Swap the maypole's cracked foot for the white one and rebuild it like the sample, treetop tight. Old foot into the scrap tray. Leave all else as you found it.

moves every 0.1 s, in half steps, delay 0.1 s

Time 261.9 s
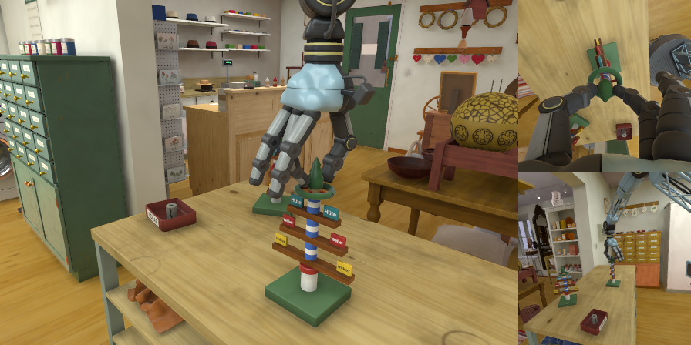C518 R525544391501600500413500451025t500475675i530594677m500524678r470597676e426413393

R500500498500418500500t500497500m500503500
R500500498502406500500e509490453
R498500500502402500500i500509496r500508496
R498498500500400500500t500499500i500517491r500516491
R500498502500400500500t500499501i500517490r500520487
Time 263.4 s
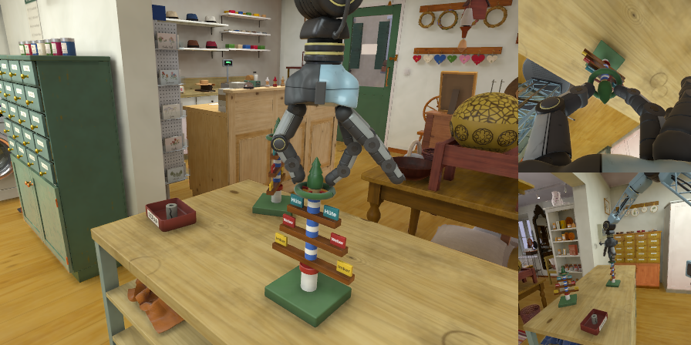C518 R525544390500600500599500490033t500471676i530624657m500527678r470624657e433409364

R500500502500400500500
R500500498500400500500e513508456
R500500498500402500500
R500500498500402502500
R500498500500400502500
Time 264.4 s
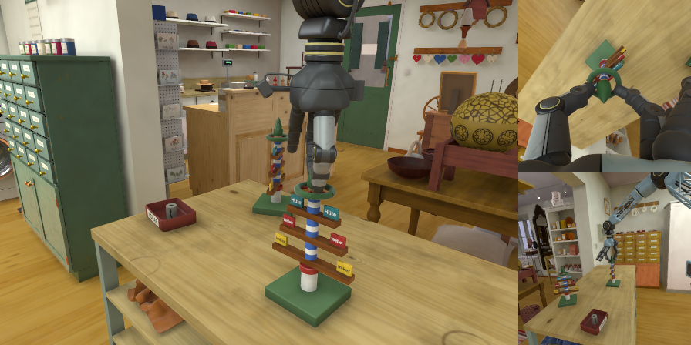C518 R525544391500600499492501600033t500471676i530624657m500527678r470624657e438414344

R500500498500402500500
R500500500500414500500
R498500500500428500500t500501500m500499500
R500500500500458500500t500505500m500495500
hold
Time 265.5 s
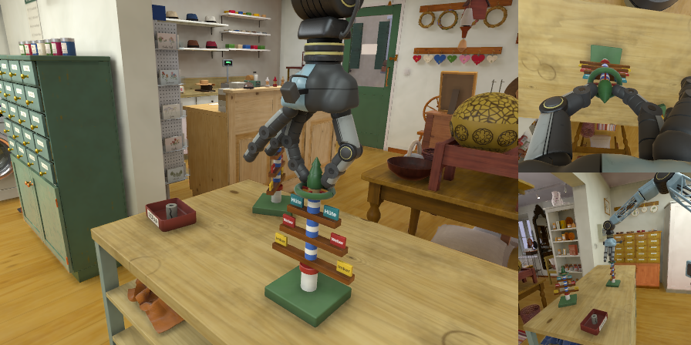C518 R525544390501600499425501566023t500476676i530624657m500522678r470624658e441418335

Ri500492506m500480492r500492506
R500498500500512500500i500492506m500480492r500492506
R500498500500536500500i500492506r500492506
R500498500500564500500i500492505r500492505e494490519
R500498500500584500500i500492505r500492505
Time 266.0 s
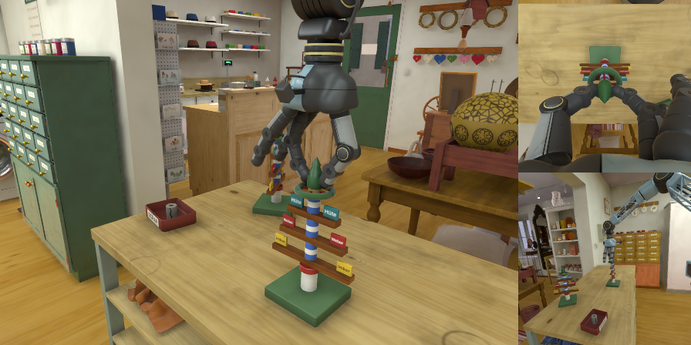C518 R525544390500600499436501577021t500477675i530612666m500521677r470611667e441417336

R498498502500596500500i500492505r500492505
R498498502500600500500i500492505r500492505
R500498502500600500500i500492504r500493504
R500498500500600500500t500513496i500492504
R498498502500600500500e489488537
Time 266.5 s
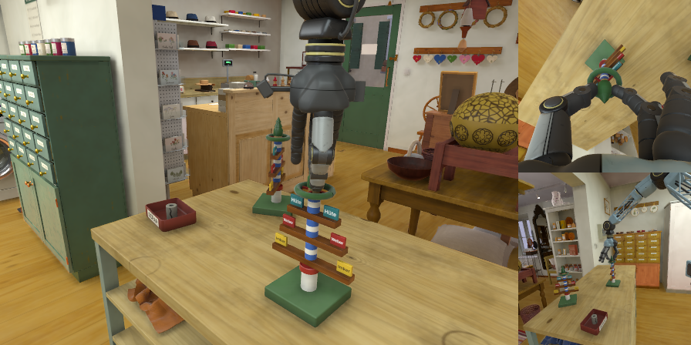C518 R525544390500600500515500599021t500477675i530600674m500521677r470600674e438414345

R498498502500600500500
R500498502500598500500t500513495i500497501r500498501
R500498502500598500500
R500498502500600500500
R500498502500600500500e489494537
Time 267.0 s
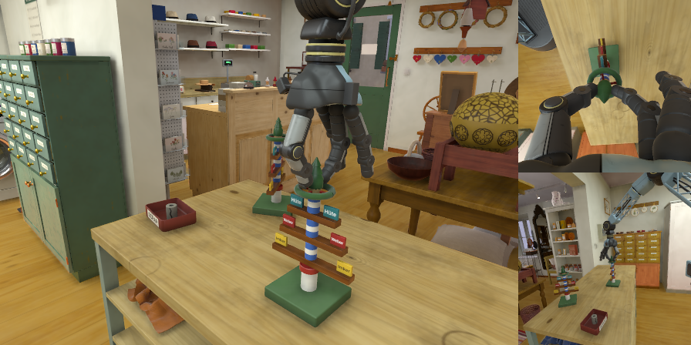C518 R525544390499600500586500551021t500477676i530594676m500521677r470598676e435411355

R500498502498600500500
R500498502498600500500
R499498504500600500500
R499498504500598500500e491496535
R499498504500598500500
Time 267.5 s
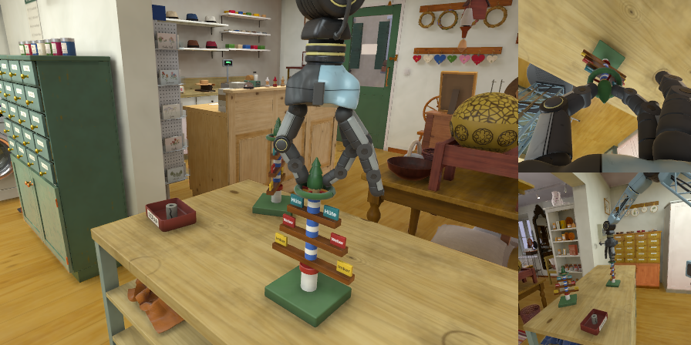C518 R525544390499600501594501466021t500477675i530594676m500521677r470597676e433410365

R499498504498600500500
R500498502498600500500
R500498502500600500500
R500498502500600500500e491502535
R500498502500600500500
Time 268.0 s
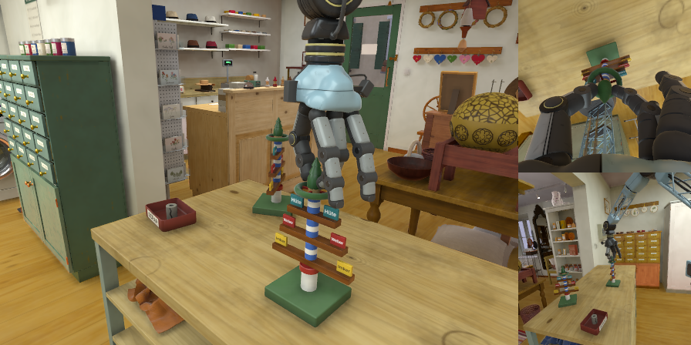C518 R525544390500600501534501406021t500477675i530594676m500521678r470597676e430410375

R500498502498598500500
R500498502498598500500
R500498502498600500500
R500498502500600500500e493508537
R500498502500598500500
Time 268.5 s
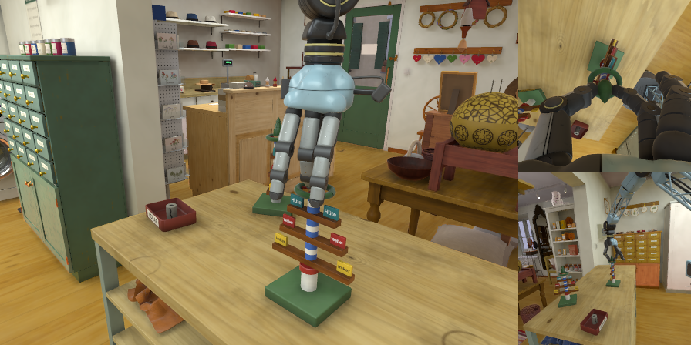C518 R525544390500600500449500414021t500477675i530594676m500521678r470597676e428411385

R500498502500586500500
R500498502498570500500t500509497m500484495
R500500502500540500500t500503499m500495498
R500500502500512500500t500499500m500500499
Rm500500499
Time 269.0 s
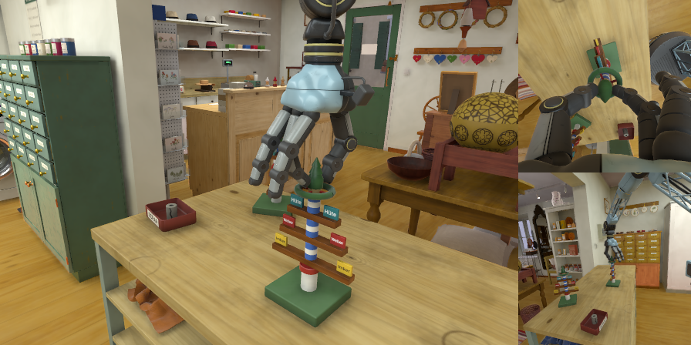C518 R525544390501600500410501457022t500477675i530594676m500522678r470597676e426413393

R500500502500492500500t500499500m500500499
R498500500500472500500t500499500m500500499
R498500498500448500500t500496500i500504498m500502500r500503498
R500500498500424500500m500503500e509492463
R500500500500408500500
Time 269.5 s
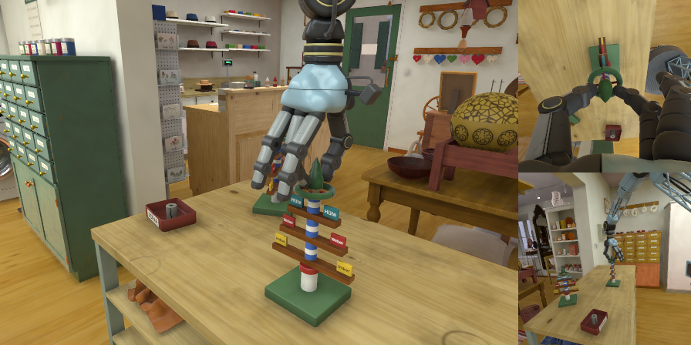C518 R525544391501600500424501435028t500474675i530596675m500525677r470598675e427412391

R500500500500400500500i500509496r500508495
R498500500500400500500t500499500i500514493r500515491
R500500500500400500500i500519488r500516490
R500498500500400500500t500499500i500517488r500514490
R500498498502402500500i500513491r500511492e511494453
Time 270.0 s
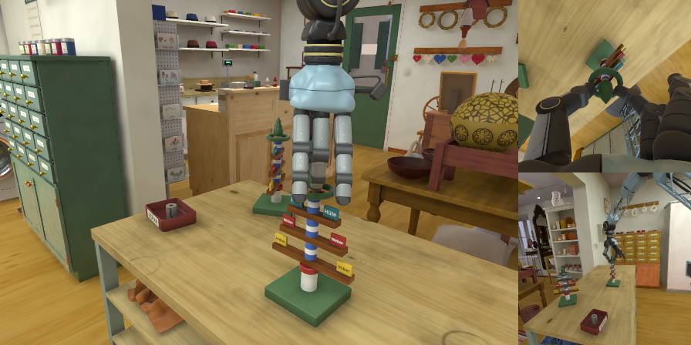C518 R525544390500600500500500400032t500472675i530613666m500527678r470615665e429410381

R498500500502402500500r500508494
R500500498500400500500i500504497r500505496
R500500500500400500500
R500500502500400500500i500501499
R498500500502402500500e511502453
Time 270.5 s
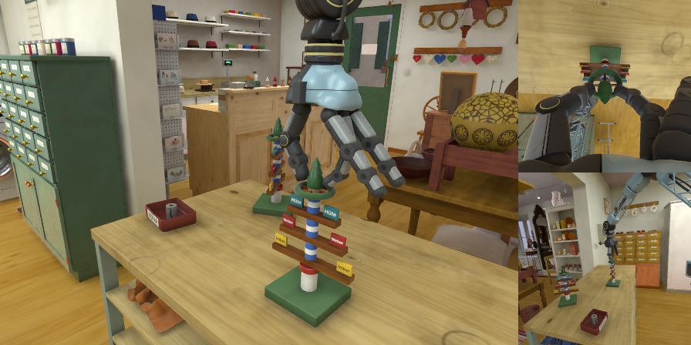C518 R525544391500600500577500437033t500471676i530624657m500527678r470624658e431409371

R498500500502402500500
R500498498500402500500
R500498500500400500500
R500500500500400500500
R500502498500400500500e513508456
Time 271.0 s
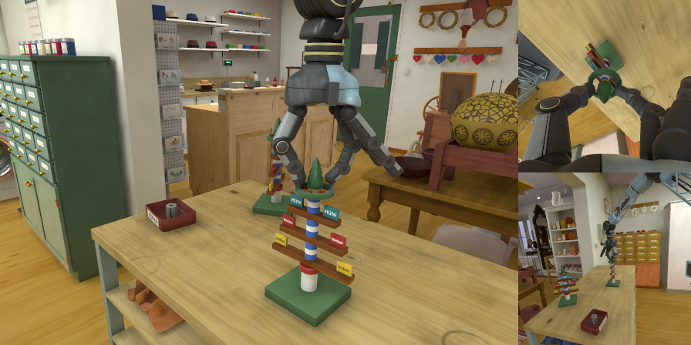C518 R525544391500600500598500519033t500471676i530624657m500527678r470624657e434410361

R500500500500402500500
R500500500500402502500
R500498500500400502500
R500500500502400500500
R500500500502400500500
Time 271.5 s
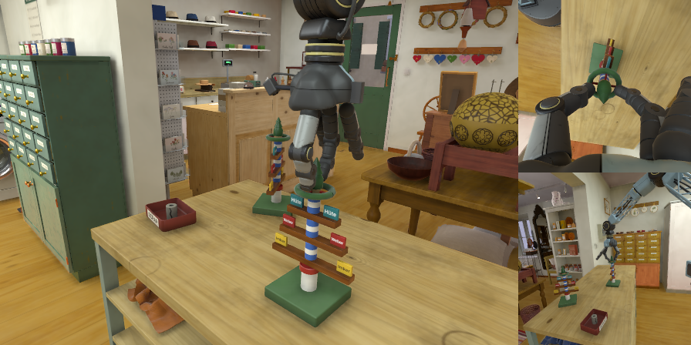C518 R525544391500600499548501588033t500471676i530624657m500527678r470624657e436412351

R498500500500402500500e513514456
R500500500500402500500
R500500498500400500500
R500500498500400500500
R500500502500410500500
